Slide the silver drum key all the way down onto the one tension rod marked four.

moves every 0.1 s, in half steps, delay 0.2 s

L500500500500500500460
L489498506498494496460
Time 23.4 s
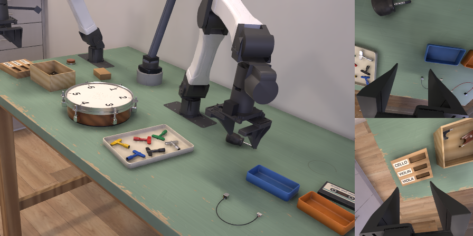C525 R365619618502600501565499424075 L555620476501600500565499424075

L472498512495482490460
L454494523489470482465
L438490529482460478500
L433490534475454477500
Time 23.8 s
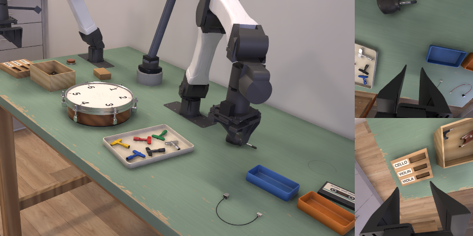C525 R365619617502600501565499424075 L551621478507600498573494432033

L435494535471452479500
L438500538468452481500
L442504536464454486500
L446506535461456489500
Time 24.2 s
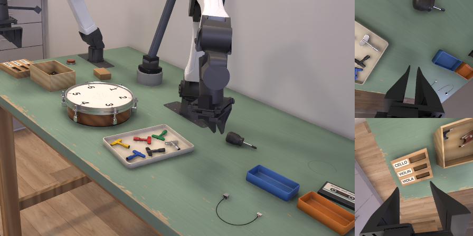C525 R365619618502600501565499424075 L538620484523596486588473460018

L448504533459456495500
L452502532457458499500
L457502529455460502500
L460508526455462505500
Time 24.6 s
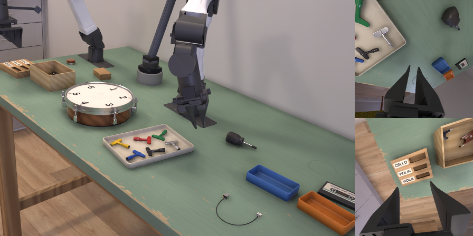C525 R365619618502600501565499424075 L527621491534589470593463496018

L463516523454464509500
L466524523454466512500
L468528520453468516500
L475526515458472516500
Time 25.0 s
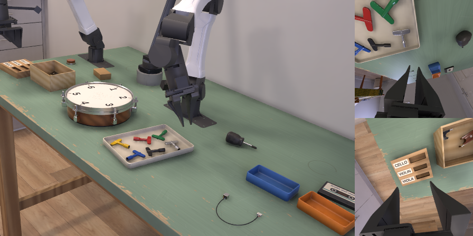C525 R365619618502600501565499424075 L519624496539580453592473529018

L481522509465478514500
L489514506478486509500
L494506503
hold
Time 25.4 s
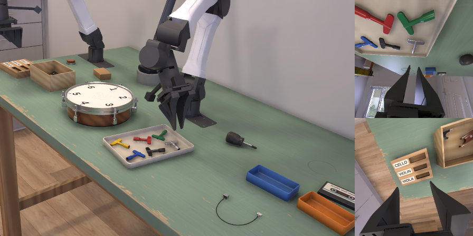C525 R365619618502600501565499424075 L515629498539572442588490547018

L500500500497500500500
hold
hold
L500512500497502497500
L500530503497504494500
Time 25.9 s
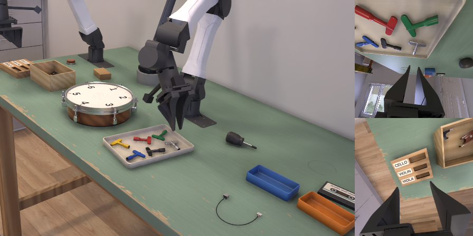C525 R365619618502600501565499424075 L515629498539571442587491548018

L500544506497506492500
L502550507497508489500
L503540506498506490500
L503522503
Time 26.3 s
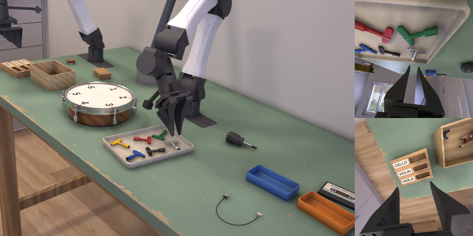C525 R365619618502600501565499424075 L515636499540568439589489545018

hold
L501504501
hold
L501508501
L501516501501498496500
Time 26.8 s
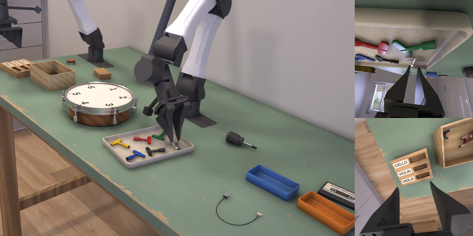C525 R365619618502600501565499424075 L515638499540568438589488544018

L501520501501496496500
L500518500
L500514503
L500512506501500499500
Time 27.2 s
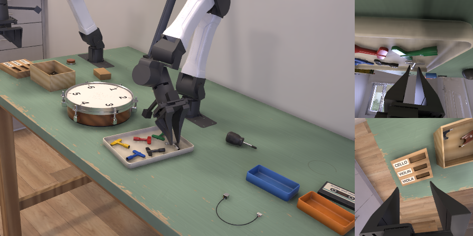C525 R365619618502600501565499424075 L514641499542568439588486545018

L502510507
L503510506501500499482
hold
hold
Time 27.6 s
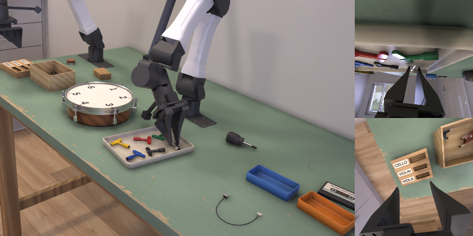C525 R365619618502600501565499424075 L514641499542567439588487545010

hold
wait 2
L496480507504500501500
L483450506506500508500
L448426504512498528500
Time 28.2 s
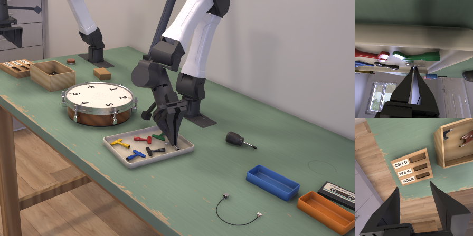C525 R365619618502600501565499424075 L514641499542567439588487546005

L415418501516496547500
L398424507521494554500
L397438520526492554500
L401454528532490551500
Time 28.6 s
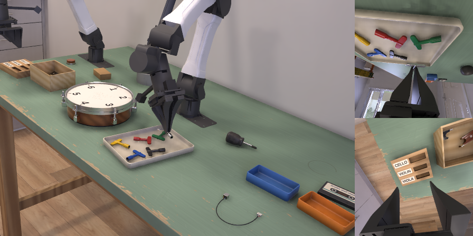C525 R365619618502600501565499424075 L504628500527580447589500546006

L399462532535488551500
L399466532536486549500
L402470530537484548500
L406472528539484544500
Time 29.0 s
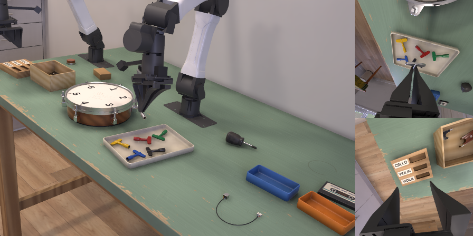C525 R365619618502600501565499424075 L484620506499595467582519555006

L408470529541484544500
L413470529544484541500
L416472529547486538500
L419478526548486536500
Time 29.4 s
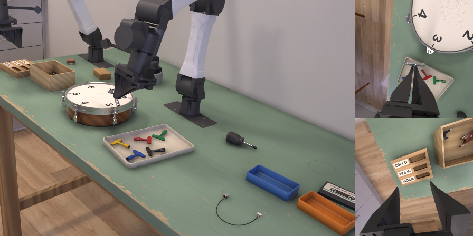C525 R365619618502600501565499424075 L467615512472596492568525569006

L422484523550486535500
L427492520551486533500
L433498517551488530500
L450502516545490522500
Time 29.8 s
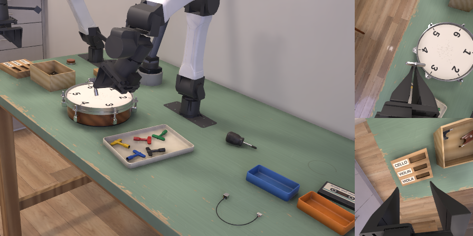C525 R365619618502600501565499424075 L452611516450585518555515582006

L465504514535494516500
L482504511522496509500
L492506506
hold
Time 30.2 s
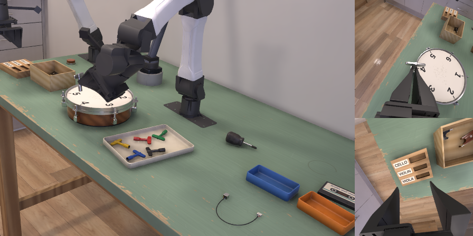C525 R365619618502600501565499424075 L443611519437570534549501587006

hold
L495516509506502505500
L492530512507502510500
L491538516508504512500
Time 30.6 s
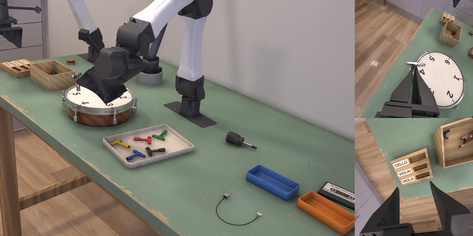C525 R365619618502600501565499424075 L442612519436568535548501587006

L491536516505504513500
L489536515503504514500
L491534513505502513500
L495524512506502508500
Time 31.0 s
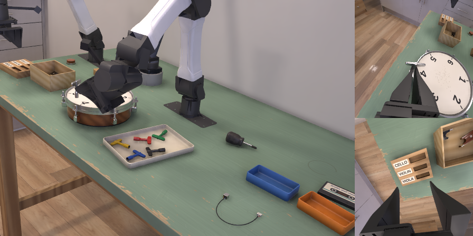C525 R365619618502600501565499424075 L441619521432563537550503587006

hold
hold
L500506503506500500500
L501508501
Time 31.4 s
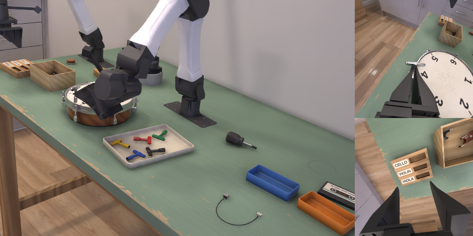C525 R365619618502600501565499424075 L440621522430560538550504586006

L502512504
L502512504
L502512504
L502510504
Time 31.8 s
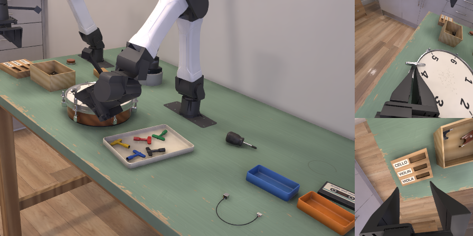C525 R365619618502600501565499424075 L441623521430560539550502587006

L500510503503500500500
L501514501503500497500
L503516500501500496500
L504518501
L504522498
L504524501501500493500
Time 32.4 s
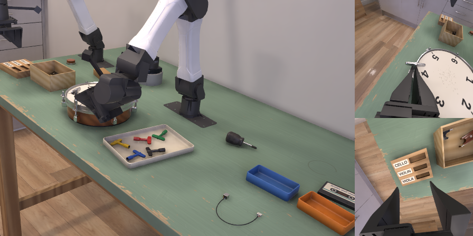C525 R365619618502600501565499424075 L441624521430560539550502587006

L504528501
L506534500
L506538500
L508540500
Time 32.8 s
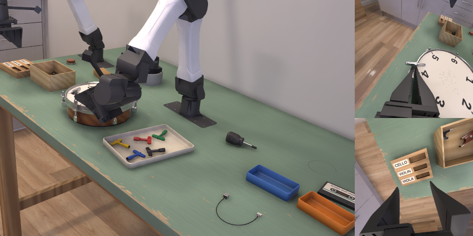C525 R365619618502600501565499424075 L440624522429559540551502586006

L510542501
hold
hold
L506516497497498489500
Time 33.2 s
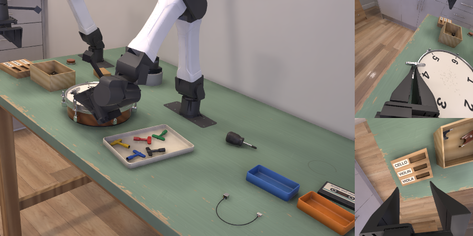C525 R365619618502600501565499424075 L440624521428557540551503586006

L501492496494498492500
L502486491
L504486490493496496500
L501496493494498497500
L501506496
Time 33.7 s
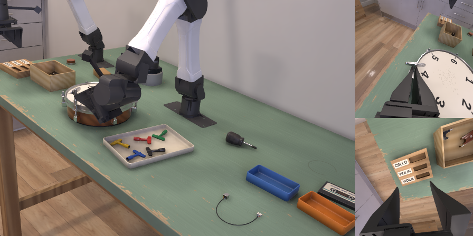C525 R365619618502600501565499424075 L441623521430559540550501586006

L501508499
hold
hold
hold
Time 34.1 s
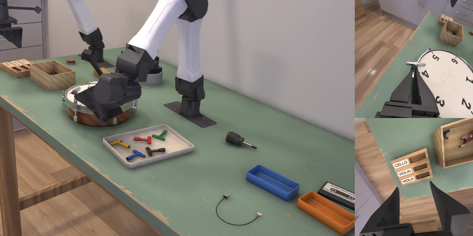C525 R365619618502600501565499424075 L441624521430560539550503587006

L503508500500498497500
L503512500501498496500
L503512500
L504514498
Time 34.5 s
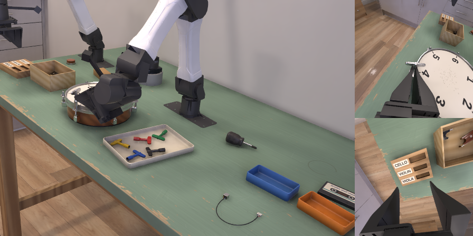C525 R365619618502600501565499424075 L441624521430560538550502587006

L503518500501498496500
L504520501
L506520500
L504522501
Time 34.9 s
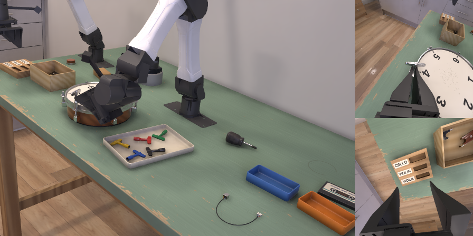C525 R365619618502600501565499424075 L441625521430561538549503587006

L504524501
L504522501
L504520501
L506520500501498493500
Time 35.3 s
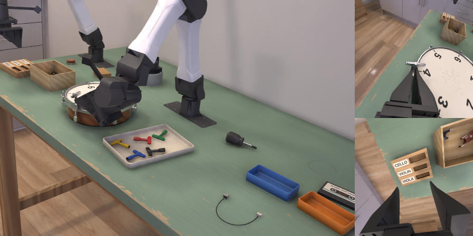C525 R365619618502600501565499424075 L441627521430560538549503587006

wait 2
L503510500501500496500
L499502501500500500510
hold
L500502500
hold
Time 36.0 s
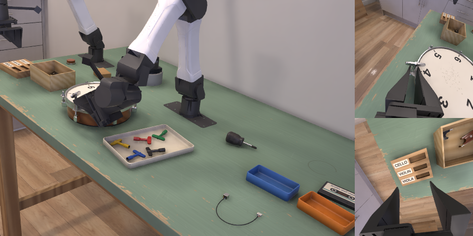C525 R365619618502600501565499424075 L441626521429560538550503587016

L503500500
L508496497
L515488495
L523478486
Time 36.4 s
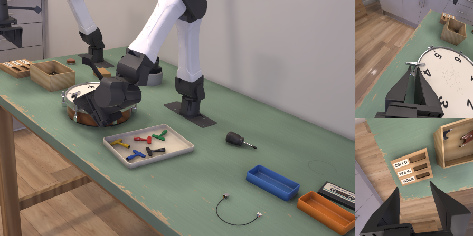C525 R365619618502600501565499424075 L442627521430560538550502587016

L529466478497500503516
L534452475
L539442473
L533436479
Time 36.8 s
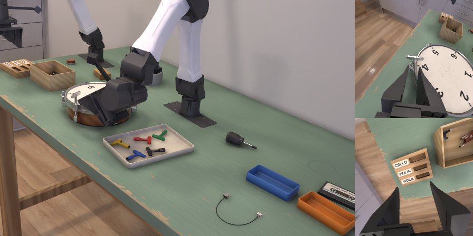C525 R365619618502600501565499424075 L447623518431561538549501587032

L521438486
L508454494
hold
hold
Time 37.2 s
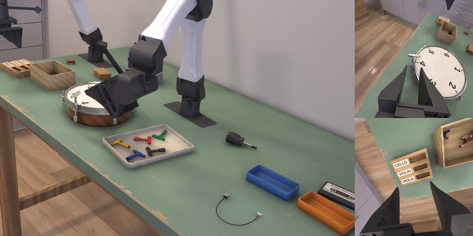C525 R365619618502600501565499424075 L452614516431561538550502587032

hold
hold
L500486497
hold
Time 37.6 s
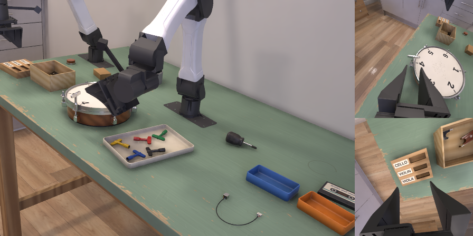C525 R365619618502600501565499424075 L452614516431561539550501587032

hold
hold
hold
hold
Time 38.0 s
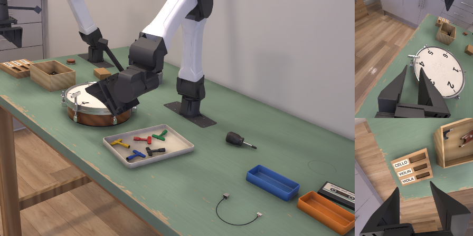C525 R365619618502600501565499424075 L452614516431561539550501587032

done
